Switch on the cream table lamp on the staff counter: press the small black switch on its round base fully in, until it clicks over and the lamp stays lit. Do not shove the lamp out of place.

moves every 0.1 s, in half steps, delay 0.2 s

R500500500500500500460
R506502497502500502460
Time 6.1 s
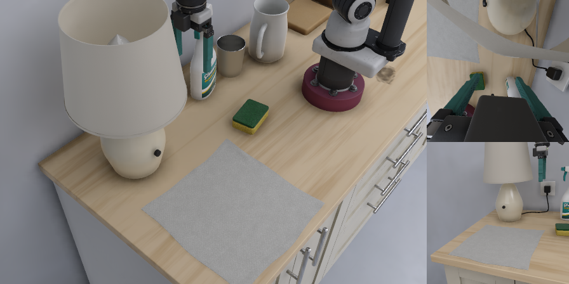C547 R492675482500600500424500566080

R513504493505500506460
R524506482507498509500
R539512468512498515460
R548518455516498521460
R548526441521498526462
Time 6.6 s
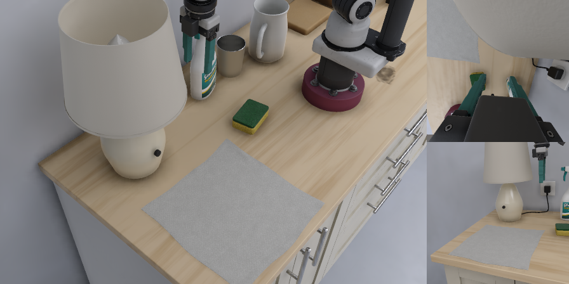C547 R496676479494600504424493565044

R541532432523498528500
R531536425521498526500
R514540422521496526500
R500542422521496526500
R488544421519498526500
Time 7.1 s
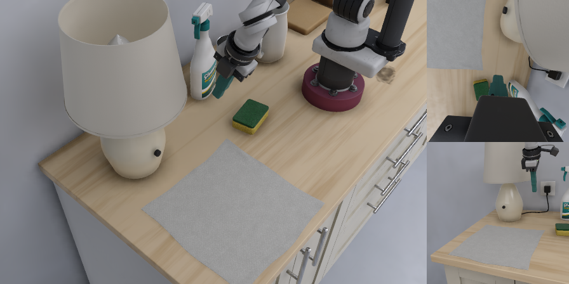C547 R506684462470592524429461558000

R478546422519498528500
R466546425521496528500
R457546428521496528500
R449544435521496528500
R444544441519496528500
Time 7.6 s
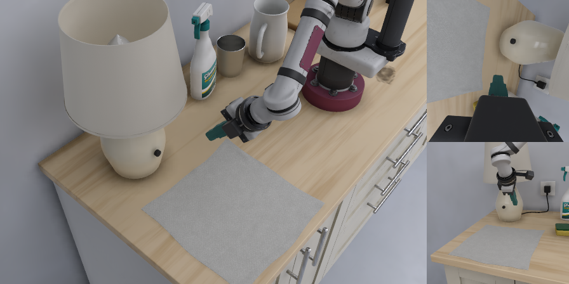C547 R501696441447575541441433545000

R443540455516496524500
R445534473514496521500
R457526488512498515500
R470516501507498509500
R482508506503498506500
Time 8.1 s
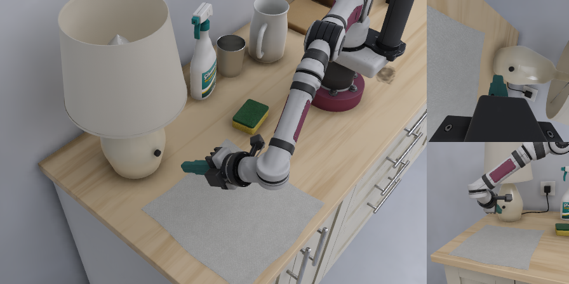C547 R487706429432554550456416531000

hold
hold
R498500500
hold
hold
R494500505
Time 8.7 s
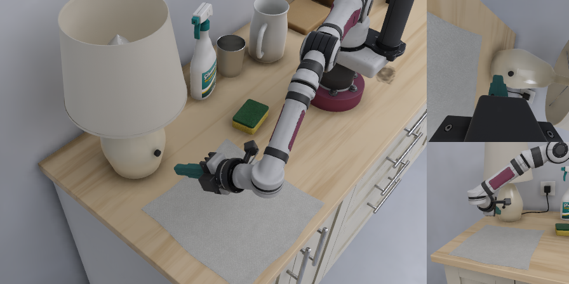C547 R484708429430550550459414529000

R485500512
R474500521
R467500527
R467500527
R474500521
R481500516
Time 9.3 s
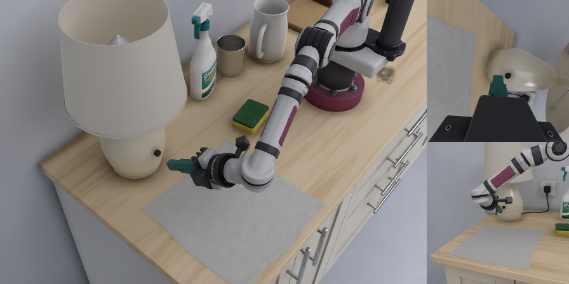C547 R479708433430550550459414529000

R485500514
R489498511
R491500507
R492500505
R494500505
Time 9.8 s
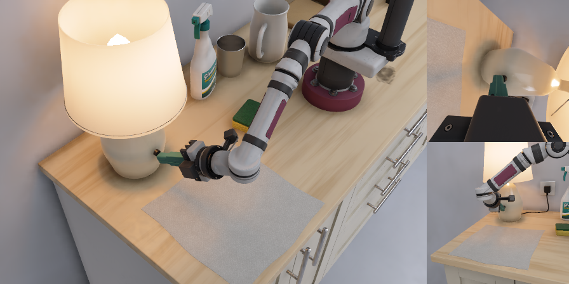C547 R474708437430550550459414529000

hold
hold
R504500498
R513500489502500502540
R531496473500500502540
R548492459500500500540
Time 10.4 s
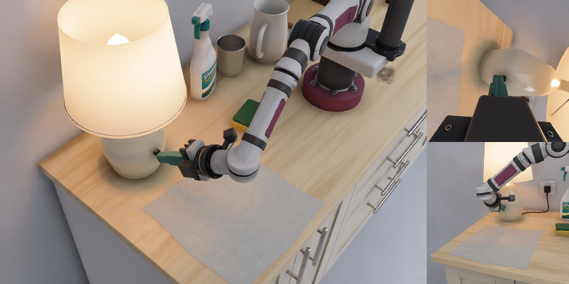C547 R474708438430551550459414530000

R561482450500500500540
R569476445500500500540
R565472449500500500540
R558472456500500498532
R543478470
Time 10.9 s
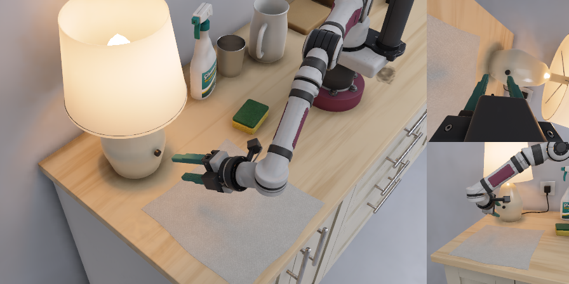C547 R488704426429550550460413529048

R526486481
R511494491
hold
hold
hold
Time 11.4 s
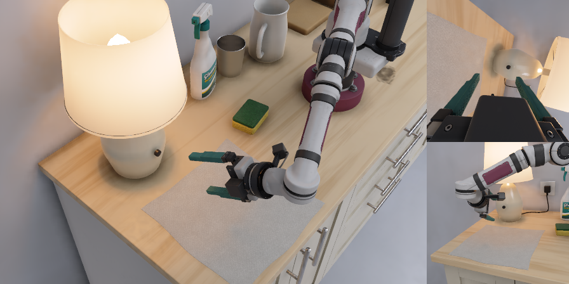C547 R498699419430550550459414529080

hold
hold
hold
hold
hold
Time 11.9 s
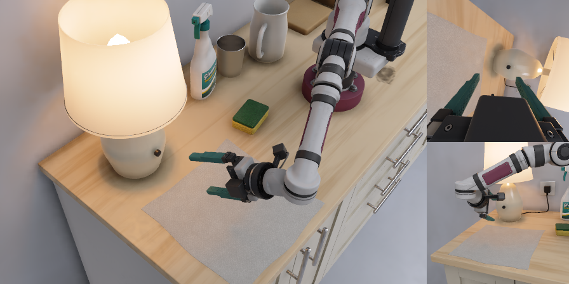C547 R498699419430550550459414529080

hold
hold
hold
hold
hold
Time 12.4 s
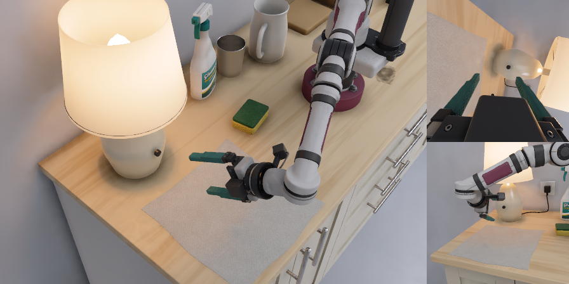C547 R498699419430550550459414529080

done
